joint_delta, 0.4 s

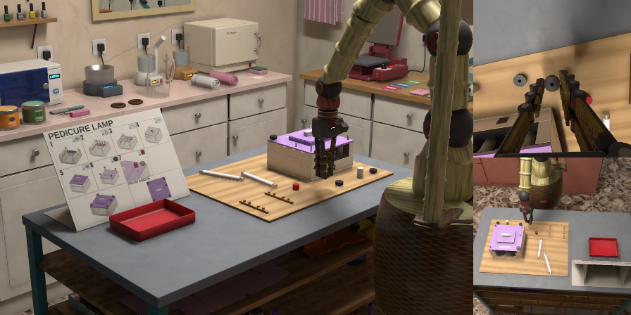R joints 15 6 40 102 -1 32 2, 482 -125 77, 0 -1 -100, 28 96 -1, 25. Torso joints 264. Base. Camera -692 1731 844, 61 -73 -31, -77 -64 0

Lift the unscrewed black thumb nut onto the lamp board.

R499534528490507444582494 B500500500
